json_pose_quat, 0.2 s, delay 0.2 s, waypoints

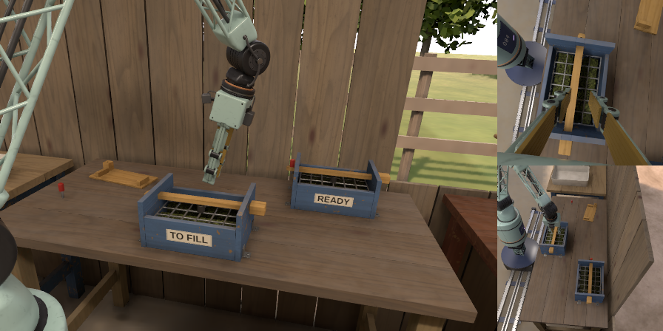R 561 -248 203, 0 26 -96, 100 1 0, 44. Base. Camera -302 -507 580, 92 17 -37, 19 -98 4
{"arm": {"position": [0.561, -0.248, 0.203], "rotation": [0.096, -0.699, -0.703, -0.093], "gripper": 0.044}, "base": [0.000, 0.000, 0.000]}

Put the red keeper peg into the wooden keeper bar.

{"arm": {"position": [0.573, -0.147, 0.205], "rotation": [0.093, -0.699, -0.703, -0.090]}, "base": [0.000, -0.001, 0.000]}
